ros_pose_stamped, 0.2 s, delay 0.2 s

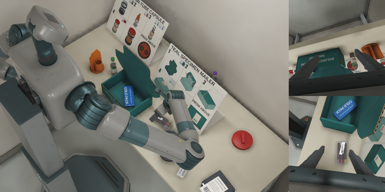R 470 -155 892, -7 36 -93, 99 11 -4, 88. L 296 211 847, 76 -13 -64, 18 98 1, 128. Base. Camera -275 -950 2697, 35 43 -83, 76 -65 -1
right_pose: {position: {x: 0.4699, y: -0.1555, z: 0.8915}, orientation: {x: -0.659, y: -0.729, z: -0.111, w: 0.151}}
right_gripper: {position: 0.0884}
left_pose: {position: {x: 0.2963, y: 0.2108, z: 0.8475}, orientation: {x: 0.082, y: 0.902, z: -0.035, w: 0.422}}
left_gripper: {position: 0.1280}
base: {forward: 0.0000, left: 0.0000, turn_left: 0.000}

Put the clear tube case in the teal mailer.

right_pose: {position: {x: 0.5001, y: -0.1647, z: 0.8833}, orientation: {x: -0.622, y: -0.763, z: -0.112, w: 0.136}}
left_pose: {position: {x: 0.2962, y: 0.2110, z: 0.8474}, orientation: {x: 0.082, y: 0.902, z: -0.036, w: 0.422}}
base: {forward: -0.0001, left: -0.0002, turn_left: -0.001}
